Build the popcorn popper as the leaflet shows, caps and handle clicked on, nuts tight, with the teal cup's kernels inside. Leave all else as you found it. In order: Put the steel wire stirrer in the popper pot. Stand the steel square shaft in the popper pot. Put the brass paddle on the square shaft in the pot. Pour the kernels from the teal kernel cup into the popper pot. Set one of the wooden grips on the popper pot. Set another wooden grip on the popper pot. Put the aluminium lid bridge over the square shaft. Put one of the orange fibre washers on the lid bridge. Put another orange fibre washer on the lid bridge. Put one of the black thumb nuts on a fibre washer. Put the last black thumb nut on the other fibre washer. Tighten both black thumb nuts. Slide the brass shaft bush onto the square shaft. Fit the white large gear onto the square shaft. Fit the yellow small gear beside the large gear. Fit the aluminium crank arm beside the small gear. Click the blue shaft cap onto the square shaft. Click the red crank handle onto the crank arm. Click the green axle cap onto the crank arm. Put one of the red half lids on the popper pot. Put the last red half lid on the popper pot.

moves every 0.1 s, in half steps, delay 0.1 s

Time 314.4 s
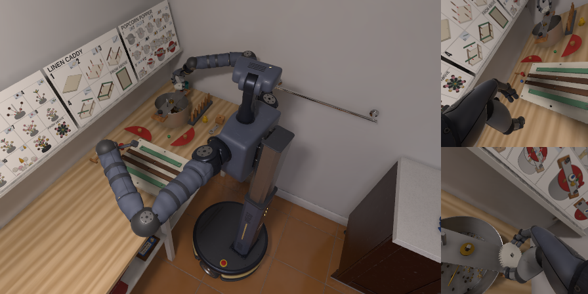C548 R453763604499600501418498557052t515513624i524579625m507580626r490543556l478542551e554701588 L406744438500600500539500408041t516481624i524425625m506425625r490459566l479461560e457711351

R477502453500464500500e492500498
R477500453500464500500
R479500454500464500500
R480506457499466502500
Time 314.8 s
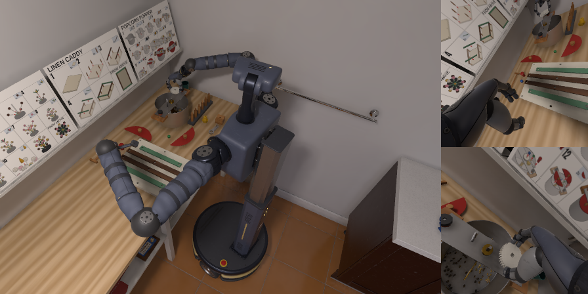C548 R448763594499600501406498533052t514513625i524579625m507580626r490543556l478542551e551702588 L406744438500600500539500408041t516481624i524425625m506425625r490459566l479461560e457711351

R483514463499470502500
R486516470498476499500
R490516475498482499500
R491514480499486502500
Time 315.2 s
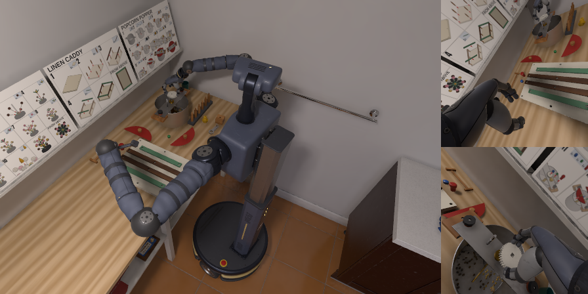C548 R445766587499600500401499515052t514513625i524579625m507580626r490543556l478542551e549705588 L406744438500600500539500408041t516481624i524425625m506425625r490459566l479461560e457711351

R494512487499490502500
R498510492
hold
hold
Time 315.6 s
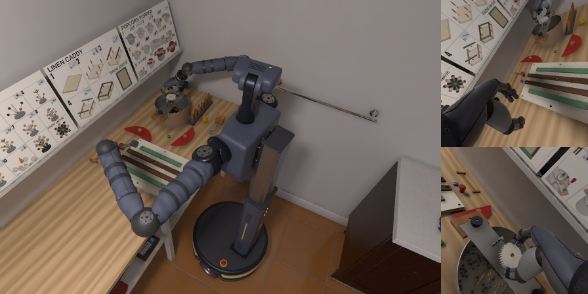C548 R444768585498600500401498510052t514513625i524579625m507580626r490543556l478542551e548707588 L406744438500600500539500408041t516481624i524425625m506425625r490459566l479461560e457711351

hold
R502512501502500501500
R502524501502502501500e500502500
R502528501502502501500t502522497m499489498
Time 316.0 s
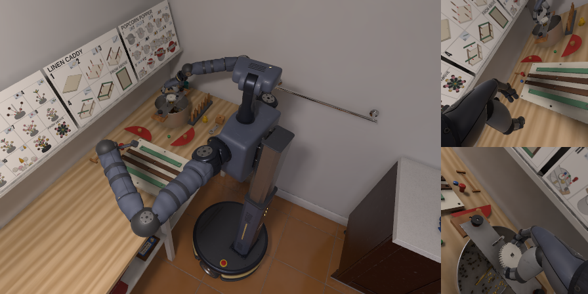C548 R444771586498600500401498511052t514513625i524579625m507580626r490543556l478542551e548707588 L406744438500600500539500408041t516481624i524425625m506425625r490459566l479461560e457711351

R500520500
hold
hold
hold
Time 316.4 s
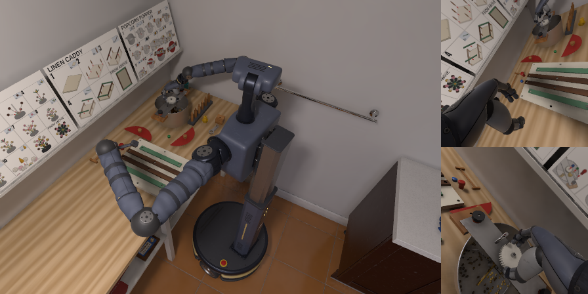C548 R444774586497600501401497511052t515513625i524580626m506580626r490543556l478542551e547708588 L406744438500600500539500408041t516481624i524425625m506425625r490459566l479461560e457711351

hold
R500502500
R500504500t501516498i500492499m500492498
R500504500t500506500i500497500m500497500
Rt500499500i500501500m500501500
Rt500498500i500502500m500502500
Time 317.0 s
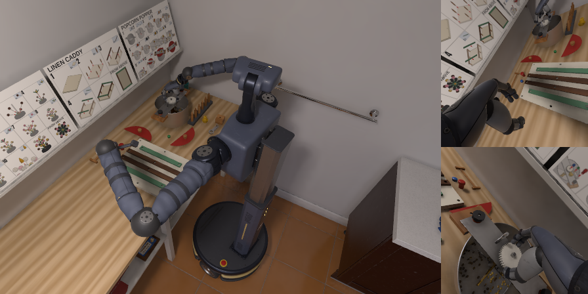C548 R444774586497600501401497511053t514512625i524580626m506581626r490543556l478542551e547708588 L406744438500600500539500408041t516481624i524425625m506425625r490459566l479461560e457711351

Rt500497500i500504500m500503500
Rt500496500i500504500m500504500
Rt500494500i500506500m500506500r500498504l501498504
Rt501496500l500499503
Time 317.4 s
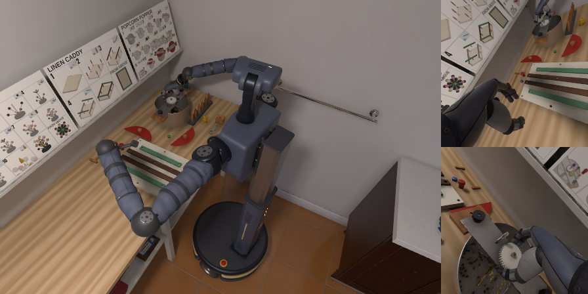C548 R444774586497600501401497511062t514508625i524584626m506585626r490543556l478542551e547709588 L406744438500600500539500408041t516481624i524425625m506425625r490459566l479461560e457711351

Rr500498507l500498505
Rl500500503
Rr500500504l500500503
Rr500500502l501500502
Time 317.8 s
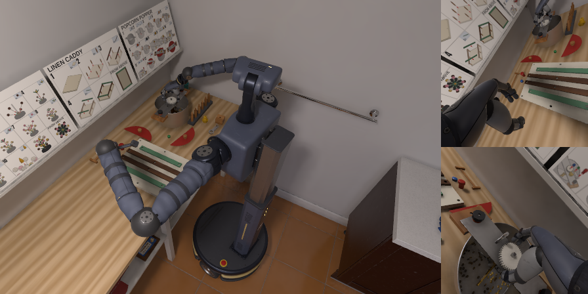C548 R444774586497600501401497511068t515505625i524588626m506589626r490540563l478540556e547708588 L406744438500600500539500408041t516481624i524425625m506425625r490459566l479461560e457711351

Rr500500502
Rl500500501
Rl500500501
R501498498
R506486499500504500500
R510472499500508500500l500500501
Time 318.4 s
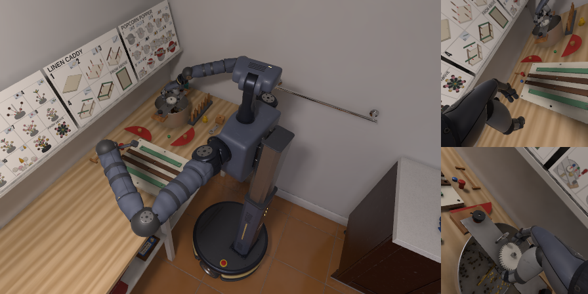C548 R444774585498600501401497511068t515505625i524588626m506589626r490540566l479540559e547708588 L406744438500600500539500408041t516481624i524425625m506425625r490459566l479461560e457711351

R523460498500516500500
R533456497500524500500t500503500i500497500m500496500
R543464496498532499500t500511500i500489500m500488500
R548476494499536497500i500489500m500488500e531472503
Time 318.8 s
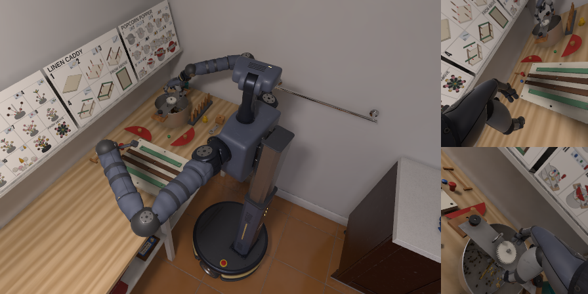C548 R451765585498600501404497528060t515509625i524583626m506583626r490540566l478540560e554703589 L406744438500600500539500408041t516481624i524425625m506425625r490459566l479461560e457711351

R550490495499538497500t500510500i500494500m500494500e529478502
R551500494500538500500t500502500i500496500m500496500e527488502
R551508494498538499500t500502500
R551512494498540499500t500501499m500497499
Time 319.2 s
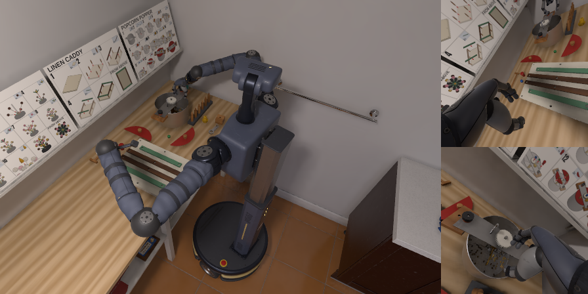C548 R462764583498600501416498554044t515516625i524575626m506575626r490540566l478540560e561700589 L406744438500600500539500408041t516481624i524425625m506425625r490459566l479461560e457711351

R553516495499540497500t500509498i499495499m500495498r500500499l501500498
R553516495499538497500t500502500i500499500m500500499r500500501l501500500
R551516494499538497500m500502500r500500501
R551518494500540500500i500502500
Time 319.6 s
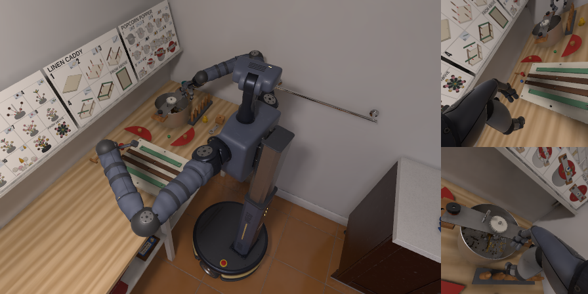C548 R473768582500600501435499576038t515520624i524573626m506574625r490540566l479539559e564701590 L406744438500600500539500408041t516481624i524425625m506425625r490459566l479461560e457711351

R551516494500540500500m500501501e504502500
R551516494498538499500e503500499
R550518495499538497500e500502500
R551524497499538497500e502508501
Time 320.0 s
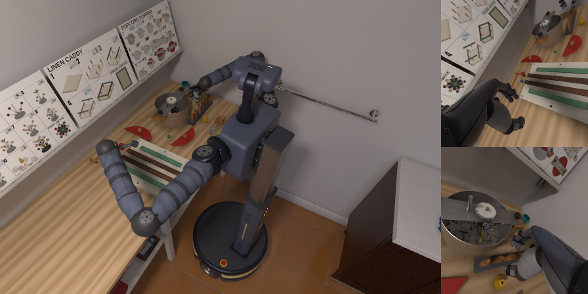C548 R483771581499600501456499590040t515519625i524574625m506575625r490540566l479540560e565701590 L406744438500600500539500408041t516481624i524425625m506425625r490459566l479461560e457711351

R551530494498538499500
R548538494498538499500
R544548497500534500500
R538556495501528498500
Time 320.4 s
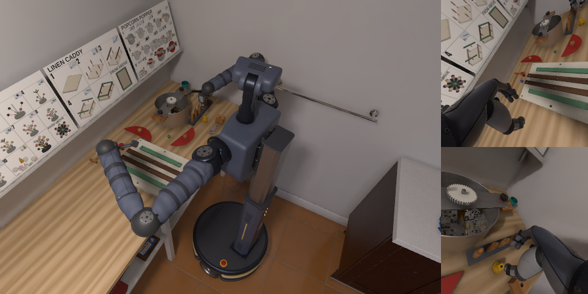C548 R493778580500600500483500599040t515519625i524574625m506575626r490540566l479540560e566704591 L406744438500600500539500408041t516481624i524425625m506425625r490459566l479461560e457711351

R528556496499520497500
R515550498498512499500e490520501
R507538500500506500500e488510500
R503524499e491510499
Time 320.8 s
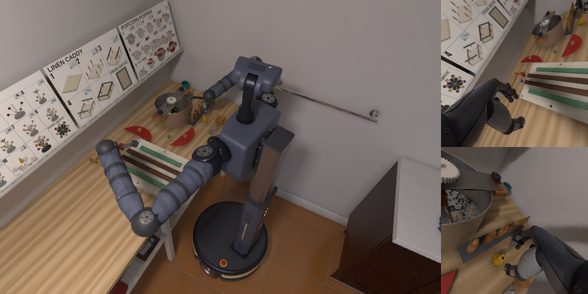C548 R498790579500600500497500600040t515519625i524574625m506575626r490540566l479540560e564710591 L406744438500600500539500408041t516481624i524425625m506425625r490459566l479461560e457711351

R501512498
hold
hold
hold
R497510501
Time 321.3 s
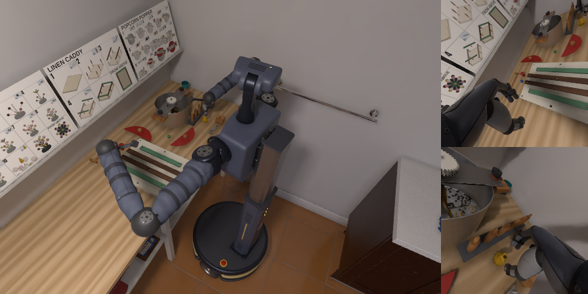C548 R499792579500600500497500600040t515519625i524574625m506575626r490540566l479540560e563711591 L406744438500600500539500408041t516481624i524425625m506425625r490459566l479461560e457711351

R494522499
R494534499
R496538500
R498538499
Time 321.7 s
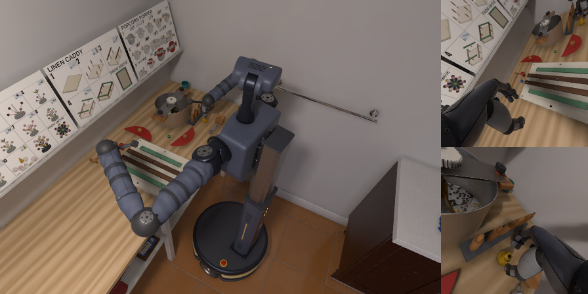C548 R497798579501600500497500600040t515519625i524574625m506575626r490540566l479540560e561715591 L406744438500600500539500408041t516481624i524425625m506425625r490459566l479461560e457711351

R500532500t500504500i500496500m500496500
R500522500t500505499i500498500m500497499r500500499e491504499
R500514500t501514497i500494499m500494498r500500497l500500498
Rt500503500i500499500m500498500r499500500l500499500
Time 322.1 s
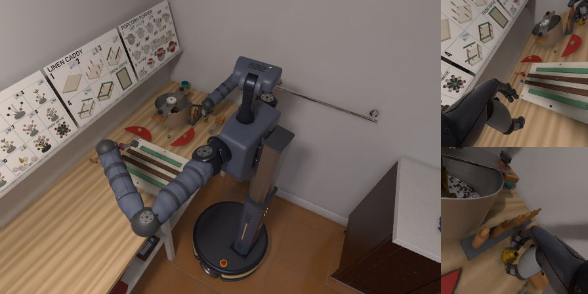C548 R497803579500600500497500600030t516526623i524571625m506571624r490540565l479540559e558717590 L406744438500600500539500408041t516481624i524425625m506425625r490459566l479461560e457711351

R501502498t500509498i499495499m500495499r500500499l500500499
Rt499498501i500500501m500500501r500500501l500500501
Rt500508498i500495499m500496499r500500499l500500499
Rt500499502i501497501m500497501r500500501l500500501
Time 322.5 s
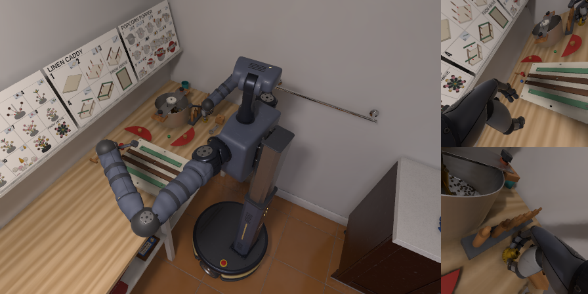C548 R497803579500600500497500600022t515531623i523568625m506568625r490540565l479539559e558717590 L406744438500600500539500408041t516481624i524425625m506425625r490459566l479461560e457711351

Rt500500502i500497501m500496501
Rt500494502i500497501m500502501
Rt500496500i500494500
Ri500493500
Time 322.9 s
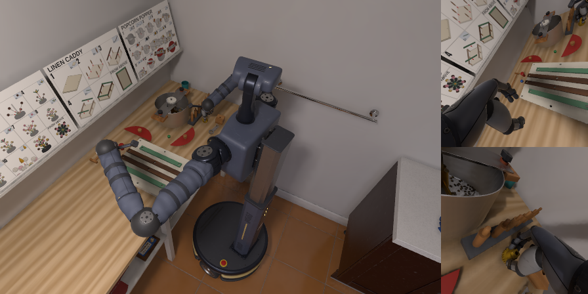C548 R497803579500600500497500600022t515528625i524562626m506567626r490540566l479539560e558717590 L406744438500600500539500408041t516481624i524425625m506425625r490459566l479461560e457711351

Ri500493500
Ri500493500
Rt500505499i500497499m500497499
Rt501513497i499495497m500494498r500500498l500500498
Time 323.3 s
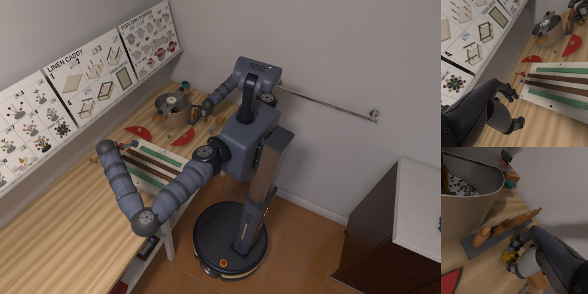C548 R497803579500600500497500600022t515526625i524556626m506568626r490540566l479539560e558717590 L406744438500600500539500408041t516481624i524425625m506425625r490459566l479461560e457711351

Rt501516496i498495497m500493498r500500497l501500497
Ri498493497r500500497
Rt503513497i498489497m500496499r500500497l501501497
Rt503515496i498488496m500494498r500500497
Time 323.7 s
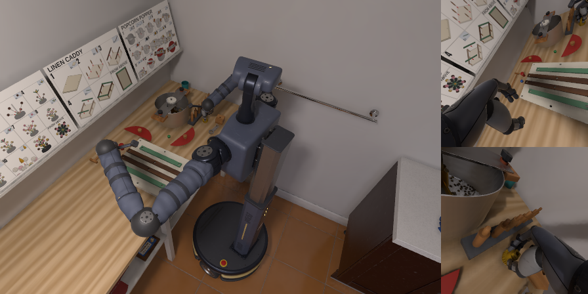C548 R497803579500600500497500600015t514531624i524558626m506564624r490540563l479539557e558717590 L406744438500600500539500408041t516481624i524425625m506425625r490459566l479461560e457711351

Rt504518494i497487495r500500497l500500498
Rr500500497l500500498
Rt503515496i498490496
Rt501505499i500496499m500498499r500500501l500501500
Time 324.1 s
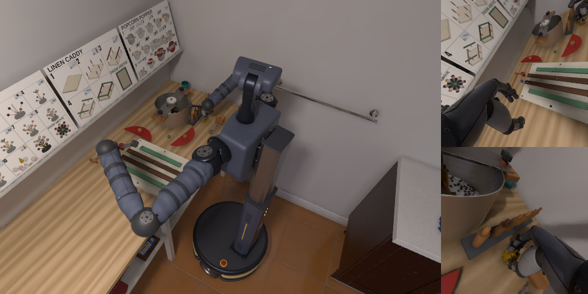C548 R497803579500600500497500600014t514531624i524557626m506563624r490540559l479540554e558717590 L406744438500600500539500408041t516481624i524425625m506425625r490459566l479461560e457711351

Rt500499500i500501500m500501500l500500501
Rt500498500i500502500m500502500
Rt500497500i500503500m500504500
Rt500496500i500504500m500504500l501500501
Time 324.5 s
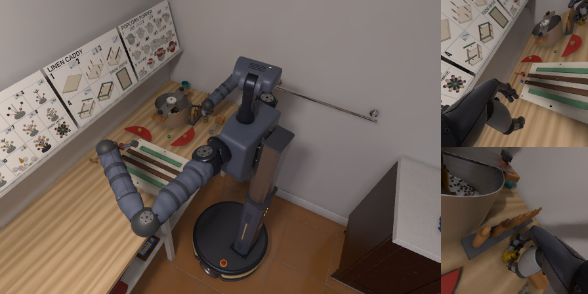C548 R497803579500600500497500600020t514528624i525559626m506565624r491540560l479540554e558717590 L406744438500600500539500408041t516481624i524425625m506425625r490459566l479461560e457711351

Rt501494500i499512500m500505501r500500502l500500502
Rt501497500i499510500m500502501r500501504l500500503
Ri499506499l500500502
Rm500501500r500500502l500500502
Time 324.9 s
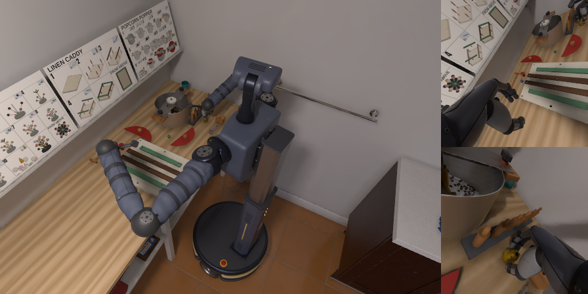C548 R497803579500600500497500600031t515523624i524570626m506569625r491540563l479540557e558717590 L406744438500600500539500408041t516481624i524425625m506425625r490459566l479461560e457711351

Rr499500502
R503500502
R506500501t500504500i500497500m500496500r500500501l501499501
Ri500496500m500495500
Rt500504500i500496500m500495500
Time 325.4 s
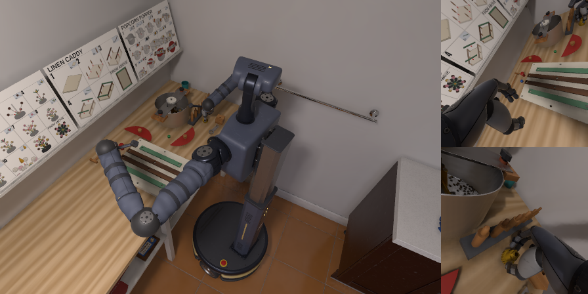C548 R498803579500600500497500600028t515525624i524568625m506568625r490540566l479539559e559717591 L406744438500600500539500408041t516481624i524425625m506425625r490459566l479461560e457711351

R500500500t500504500i500496500m500495500
Ri500496500m500495500
Rt500504500i500496500m500495500
Rt500499500i500496500m500500499
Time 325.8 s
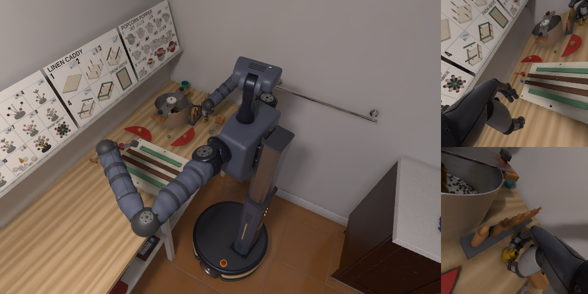C548 R498803579500600500497500600019t515529624i524563625m506562626r490540566l479539559e559717591 L406744438500600500539500408041t516481624i524425625m506425625r490459566l479461560e457711351

Ri500496500m500501500
Rt501510497i499497499m500495498r500500499
Rt502520494i498494498m499490497r500500497l500500498
Rt501515496i499496498m500493497
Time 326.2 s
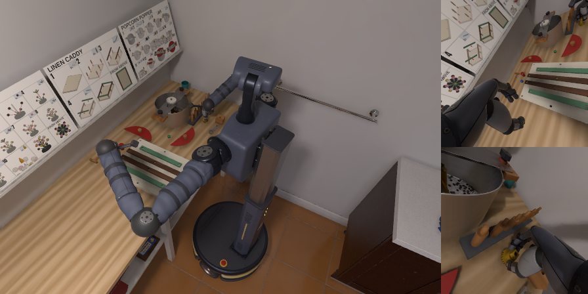C548 R498803579500600500497500600017t515530624i524561625m506561625r490540565l479539559e559717591 L406744438500600500539500408041t516481624i524425625m506425625r490459566l479461560e457711351

Rt501515496i499494498m500493497r500500497l501500497
Rt501517495i499492497m500491496r500500497
Rt502519494i499491497l501500498
Rr500500497l500500498
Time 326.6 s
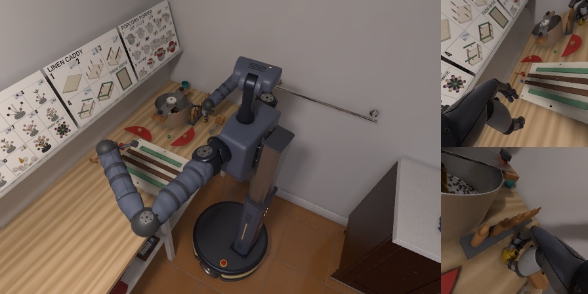C548 R498803579500600500497500600015t515531624i524561625m507561625r491540561l480539555e559717591 L406744438500600500539500408041t516481624i524425625m506425625r490459566l479461560e457711351

R500498500m499490496l500500498
R500484500t501518494r500500497l500500498
R498468499
R496446500499496502500r499501498l500501498
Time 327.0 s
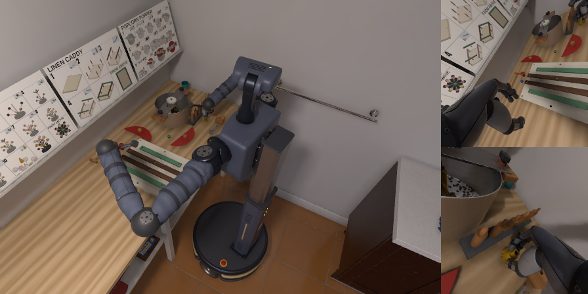C548 R498801579500600500497500600015t515531624i524561625m506560625r491540558l479539553e560717591 L406744438500600500539500408041t516481624i524425625m506425625r490459566l479461560e457711351

R491430499500492500500
R484414499500488500500e514452499
R478406498500482500500r500502499l500501499
R469410497500474500500
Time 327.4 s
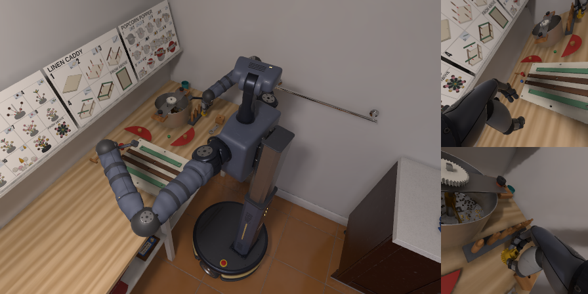C548 R495783579500600500488500599014t515531624i524561625m506560625r490541557l479541551e564707591 L406744438500600500539500408041t516481624i524425625m506425625r490459566l479461560e457711351

R464424497500470500500
R459440498500466500500
R454452498500464500500
R454458495502464501500e498476496
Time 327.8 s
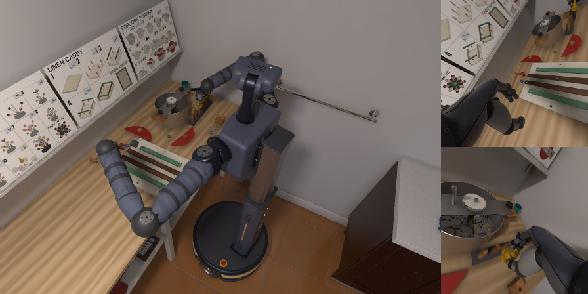C548 R487770578500600500467500594014t515531624i524561625m506560625r490542556l478541551e566702590 L406744438500600500539500408041t516481624i524425625m506425625r490459566l479461560e457711351

R455458496502462501500e500476496
R455458496500462500500
R455458496500464500500
R453458497501464503500
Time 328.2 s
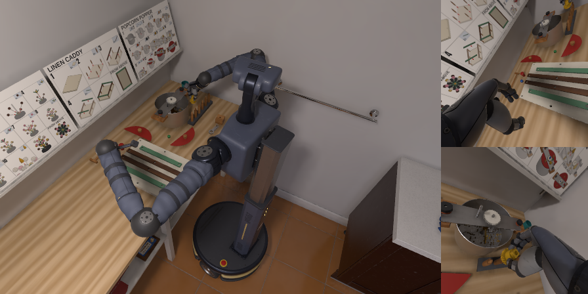C548 R476760577500600501440500580014t515531624i524561625m506560625r490542556l478541551e565697589 L406744438500600500539500408041t516481624i524425625m506425625r490459566l479461560e457711351

R453458497501462503500
R454458498500462500500
R455460496500462500500i498491497l500501500
R455466496501464503500e489486495
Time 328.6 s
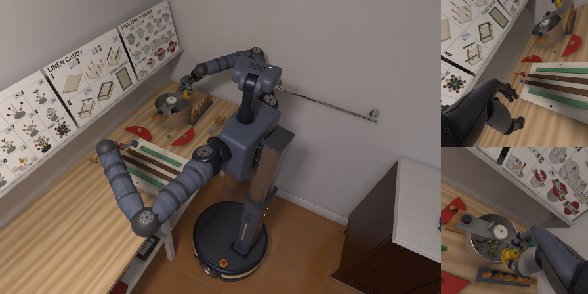C548 R467752577500600501422499563014t515531624i524561625m506560625r490542556l478541551e563695589 L406744438500600500539500408041t516481624i524425625m506425625r490459566l479461560e457711351

R457474497501464503500
R457486497500464500500
R455496496499464502500
R454504498499462502500
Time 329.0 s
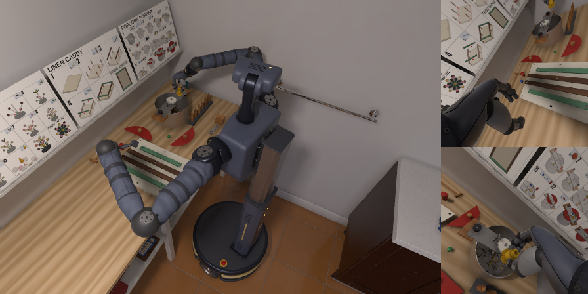C548 R457748576499600501407499536014t515531624i524561625m506560625r490543556l478542551e558694588 L406744438500600500539500408041t516481624i524425625m506425625r490459566l479461560e457711351

R454504498501462503500t501520493i498490496m500489495
R455506496502464501500t502523492i498488496m500488495
R458508495502466501500t502526490i497487495m500487494
R462510497499468502500
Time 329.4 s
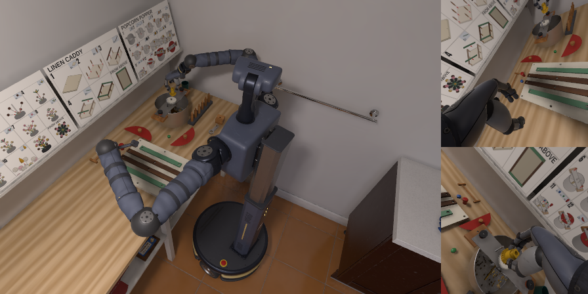C548 R448749575498600501401498513014t515531624i524561625m506560625r490543556l478542551e553697587 L406744438500600500539500408041t516481624i524425625m506425625r490459566l479461560e457711351

R468510499499472502500
R475510499499478502500e477512495
R480512497502482501500
R487512499500488500500t502522492i498489497m499488495r500501499
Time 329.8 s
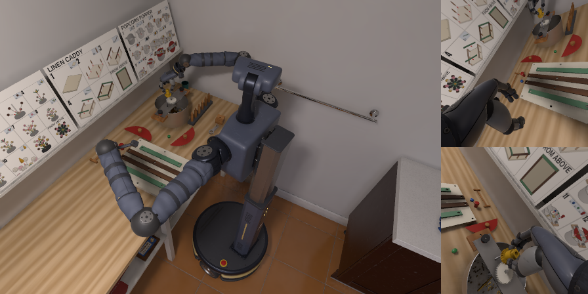C548 R441752575498600500400498492014t515531624i523561625m507560625r490543556l478542551e545701586 L406744438500600500539500408041t516481624i524425625m506425625r490459566l479461560e457711351

R491512499500494500500t502518494i499492497m499491496
hold
hold
hold
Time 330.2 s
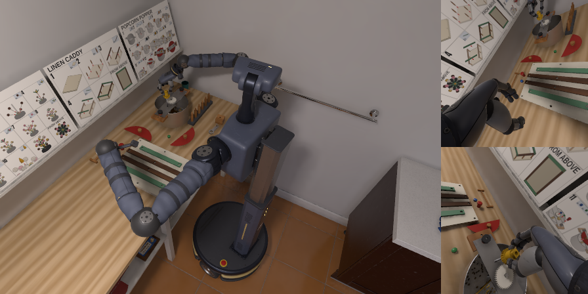C548 R440753575498600500401498490014t515532624i524561625m506561625r490543556l478542551e544703586 L406744438500600500539500408041t516481624i524425625m506425625r490459566l479461560e457711351

hold
hold
R498510499501502498500
R498520499501504498500
R498522499501504498500
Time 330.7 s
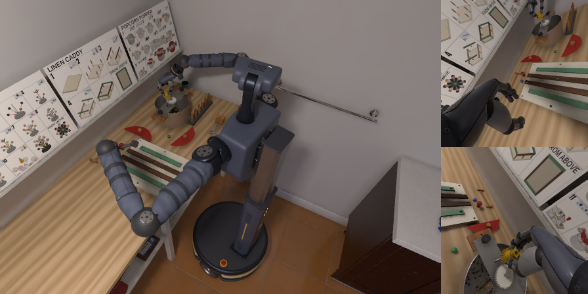C548 R440754575498600501400498490014t515532624i524561625m506561625r490543556l478542551e544703586 L406744438500600500539500408041t516481624i524425625m506425625r490459566l479461560e457711351

R500516500
R500508500
hold
hold
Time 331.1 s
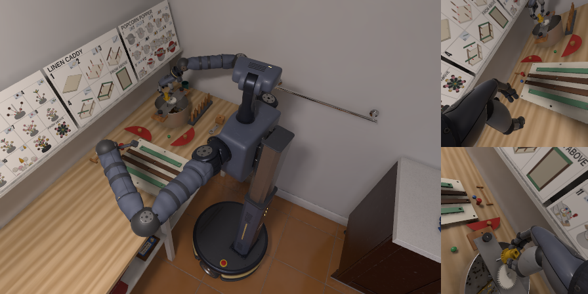C548 R439757575499600501400499492014t515532624i524561625m506561625r490543556l478542551e543704586 L406744438500600500539500408041t516481624i524425625m506425625r490459566l479461560e457711351

R500512500
R500526500
R500540500
R500544500
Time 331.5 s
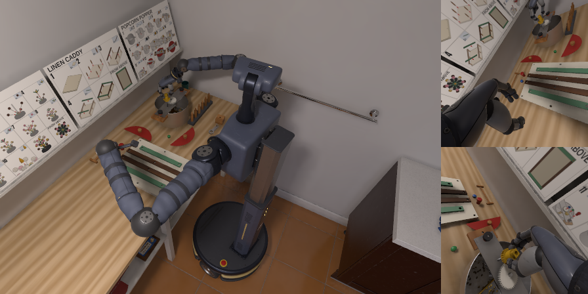C548 R439760575499600501400499492014t515532624i524561625m506561625r490543556l478542551e543705586 L406744438500600500539500408041t516481624i524425625m506425625r490459566l479461560e457711351

R501542498e496512500
R500536500t502517494i498491497m500490495
R500524500
R502516501t501513496i498493498m500492497
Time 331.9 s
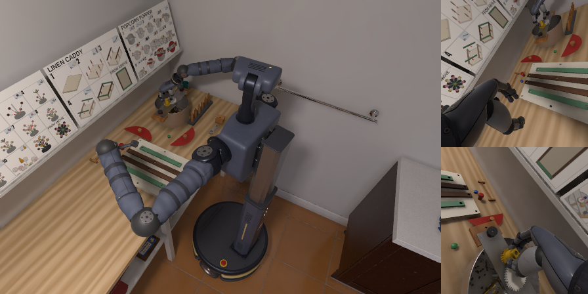C548 R439770575499600501400499492015t515531624i524561625m506560625r490543556l478542551e542709586 L406744438500600500539500408041t516481624i524425625m506425625r490459566l479461560e457712351

Rt500505499i500498499m500498499
Rt500499500i500501500m500501500
R500500500t500498500i500502500m500502500
Rt500497500i500503500m500503500
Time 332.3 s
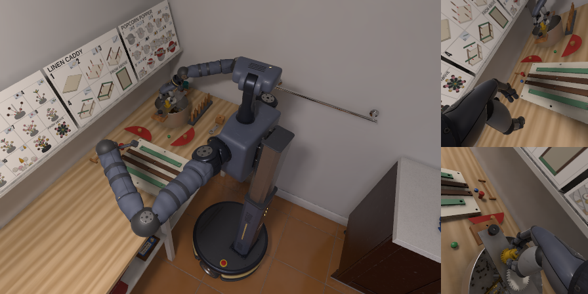C548 R439771575499600501400499492018t515529624i524563625m506562625r490543556l478542551e542710586 L406744438500600500539500408041t516481624i524425625m506425625r490459566l479461560e457712351

Rt500497500i500504500m500504500
Rt500494500i500508500m500509500r500498504l500498503
Ri500506500m500507500l500499503
Rr500498507l501498505
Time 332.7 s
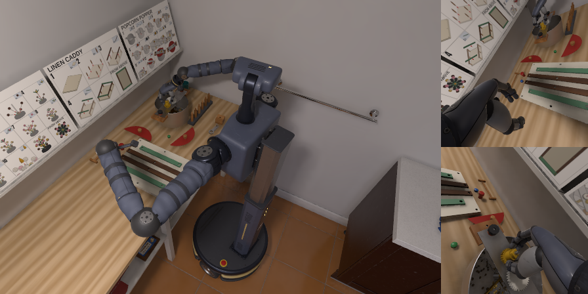C548 R439771575499600501400499492027t515526624i524568625m506567625r490543557l478541551e542710586 L406744438500600500539500408041t516481624i524425625m506425625r490459566l479461560e457712351

Rr500500504l501499503
Rr500500504
Rl500500502
Rr500500502
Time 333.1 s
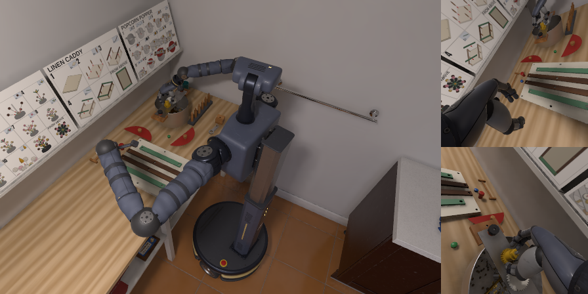C548 R439771575499600501400499492034t515522624i524571625m506571625r490541564l478540557e542710586 L406744438500600500539500408041t516481624i524425625m506425625r490459566l479461560e457712351

Rr500500502l500500502
Rl500500502
R501498498r500499501
R501484498
R503466499500498500500t500495500i500505500m500505500
R510448499500494500500t500492500i500508500m500508500
